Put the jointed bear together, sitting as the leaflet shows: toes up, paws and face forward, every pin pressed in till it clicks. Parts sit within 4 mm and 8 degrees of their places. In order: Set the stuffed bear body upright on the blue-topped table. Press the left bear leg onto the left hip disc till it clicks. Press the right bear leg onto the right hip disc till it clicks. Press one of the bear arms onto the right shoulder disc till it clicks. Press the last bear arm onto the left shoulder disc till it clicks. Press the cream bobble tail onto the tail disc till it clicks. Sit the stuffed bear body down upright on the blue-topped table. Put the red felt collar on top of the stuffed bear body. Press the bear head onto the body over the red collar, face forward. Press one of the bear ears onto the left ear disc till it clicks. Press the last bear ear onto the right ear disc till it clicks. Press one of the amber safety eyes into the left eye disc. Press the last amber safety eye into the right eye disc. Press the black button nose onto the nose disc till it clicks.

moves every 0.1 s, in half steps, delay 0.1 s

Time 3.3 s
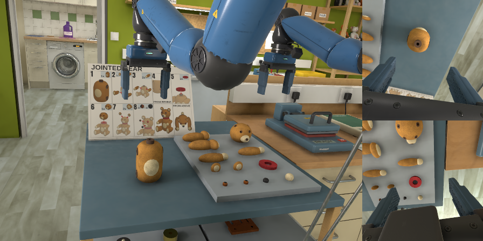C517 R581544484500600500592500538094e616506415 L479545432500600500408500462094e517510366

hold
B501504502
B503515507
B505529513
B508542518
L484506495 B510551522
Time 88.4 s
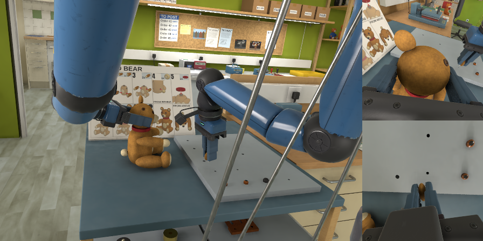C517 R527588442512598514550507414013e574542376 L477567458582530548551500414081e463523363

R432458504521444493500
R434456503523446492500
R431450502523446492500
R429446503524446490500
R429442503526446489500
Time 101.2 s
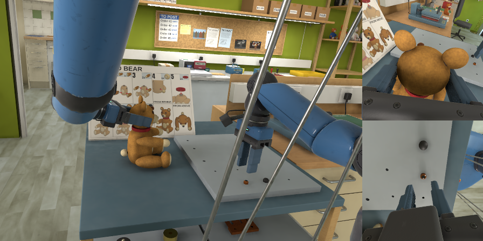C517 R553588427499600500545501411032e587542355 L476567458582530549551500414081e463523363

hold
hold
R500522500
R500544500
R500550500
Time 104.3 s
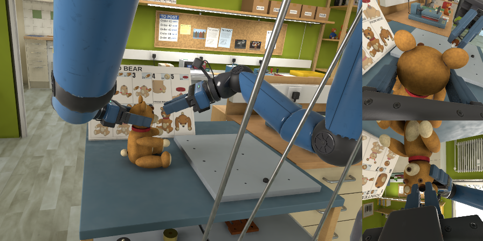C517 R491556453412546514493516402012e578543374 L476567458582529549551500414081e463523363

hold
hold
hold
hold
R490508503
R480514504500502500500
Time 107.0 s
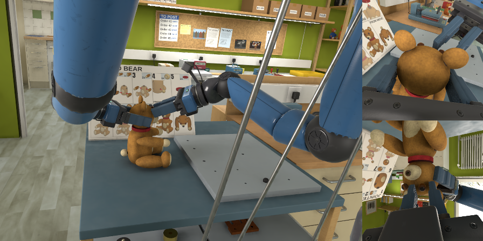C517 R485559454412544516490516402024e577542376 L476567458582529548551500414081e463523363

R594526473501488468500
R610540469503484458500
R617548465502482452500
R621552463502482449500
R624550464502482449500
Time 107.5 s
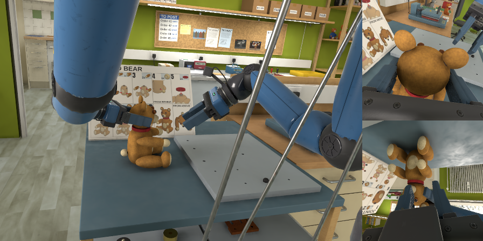C517 R514567446431572507509519402036e581543368 L477567458582530549551500414081e463523363

R626550465502482447500
R626550465502482447500
R626548465500482448500
R625544468501482450500
R617540470503482453500
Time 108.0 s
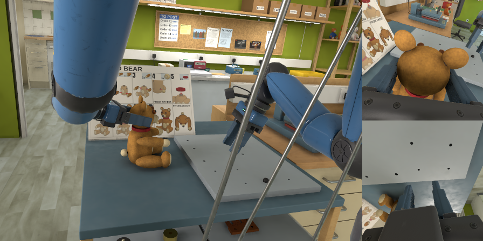C517 R545579438466594501531512406036e583543362 L476567458582530549551500414081e463523363

R600536472503484458500
R576526480501490468500
R550516487500494479500
R524508494501496488500
R508502498
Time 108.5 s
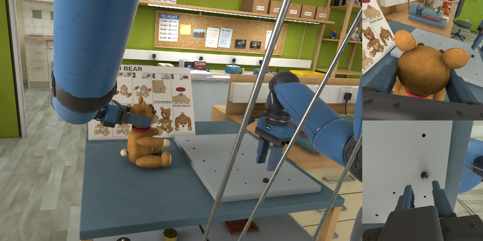C517 R569588431499600500544501410036e584542354 L476567458582530549551500414081e463523363

hold
hold
R500522500
R500544500
R500550500
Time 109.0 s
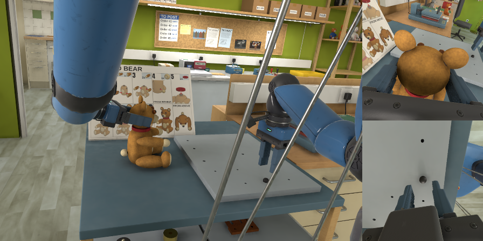C517 R570590432500600500544500410036e584542354 L476567458582529549551500414081e463523363

R500544500500498500464
R499526498
hold
hold
hold
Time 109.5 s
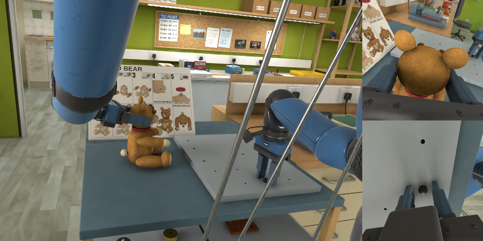C517 R569599431500600500545500411028e584542353 L476567458582529549551500414081e463523363

hold
R500496500
R498478501
R491462505498500505500
R463468515491494521500
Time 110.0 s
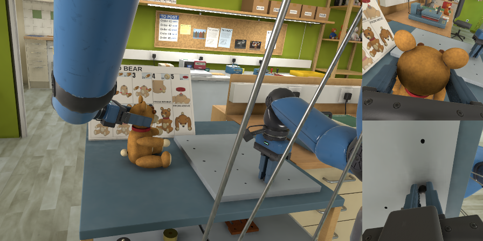C517 R569597432500600500545500411015e584542353 L476567458582529549551500414081e463523363

R432482525482490539500
R411488533479490550500
R405486539477492555500
R403480540475494556500
R402474538475498556500
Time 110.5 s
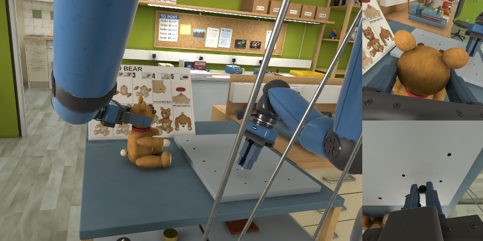C517 R551591439466593484551503414015e581543369 L476567458582530548551500414081e463523363

R404470537475500556500
R405466539473504557500
R407460542473508557500
R408456544473512557500
R408452544473514555500
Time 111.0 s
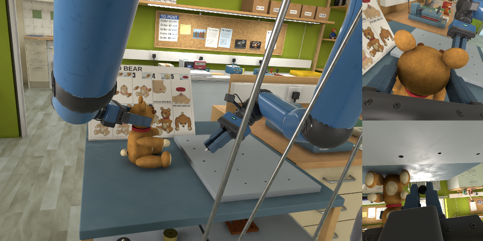C517 R525583450425557466547508412015e578540391 L476567458582530548551500414081e463523363

R408450544472516551500
R414448543473518548500
R420450537475518543500
R433466524482514530500
R448482509490510515500
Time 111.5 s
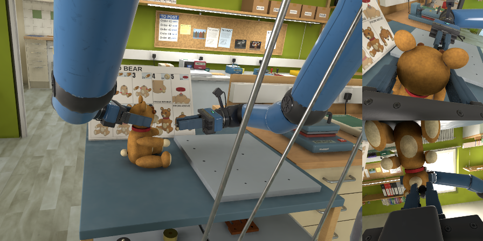C517 R501569461405508469531504405015e572534407 L476567458582530548551500414081e463523363

R471492502497504506500
hold
hold
hold
R486500496500502500500
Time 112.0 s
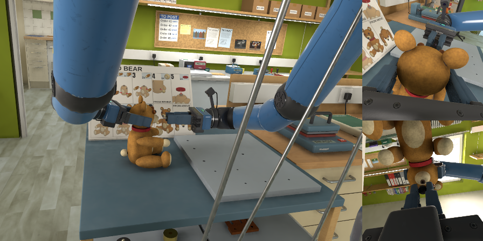C517 R494567462404499473527502404015e570532409 L476567458582529548551500414081e463523363

R473500492
R474498489
R479498491
R481500494 L503500501
R482500496 L507500501
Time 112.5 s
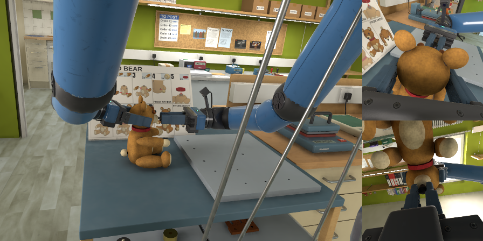C517 R488566461404499474526502404015e568533408 L476567458582529549551500414081e463523363

R481500494 L513500502
R476500492 L518498504
R477500492
hold
R481498490
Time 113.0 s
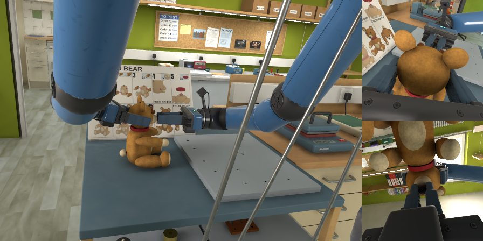C517 R486567461403499474526502403015e567532408 L476567458581531549552500414081e463523362

L524498503
hold
hold
R495500494 L517500502
R505500497500500500512 L511500499501504497513
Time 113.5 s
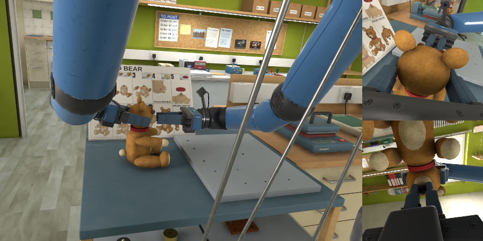C517 R486567461403499474526502403015e567533408 L475567458581530549552500414081e463524362

R505500497 L506500499
hold
hold
R503498501
L500498500
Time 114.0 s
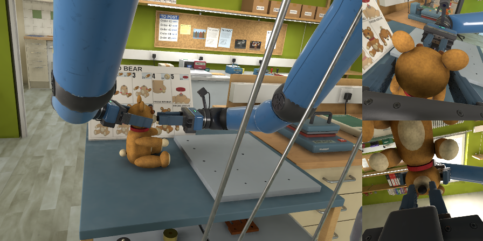C517 R487567460403499475525501403027e568533407 L476567458583530548550500414094e463523363

R503498501 L497498499
R516500505 L484494491
R534500509500500500540 L466488479
R555496514500500500540 L447480469
R573492518500498500540 L433474458
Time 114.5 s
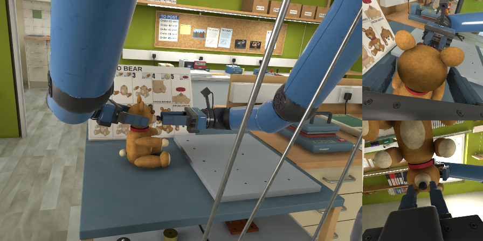C517 R491567462403499475525501403027e569533407 L473566456583529548550500414094e461523361

R576490519500498500540 L429474456
R568490518500500500540 L434476460
R552492513500500500538 L448480471
R534494509 L466488482
R516496505 L485494492
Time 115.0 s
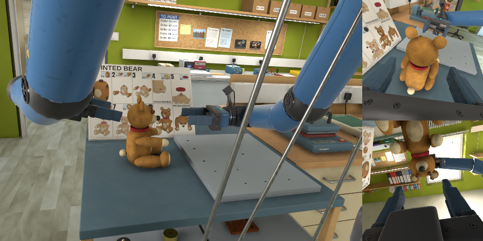C517 R509565466403499474526501403079e576533409 L455559446583529548550500414094e455524356

R505500502
hold
hold
hold
hold
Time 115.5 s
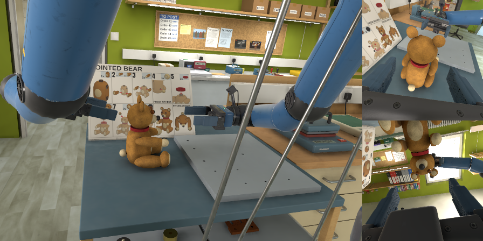C517 R511564467403499474526501403094e576533410 L453559445583529548550500414094e454524356

hold
hold
hold
hold
hold
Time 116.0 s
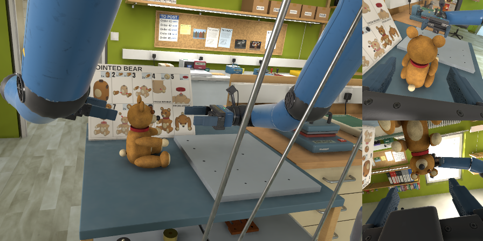C517 R511564467403499474526501403094e576533410 L453559445583529548550500414094e454524356

done
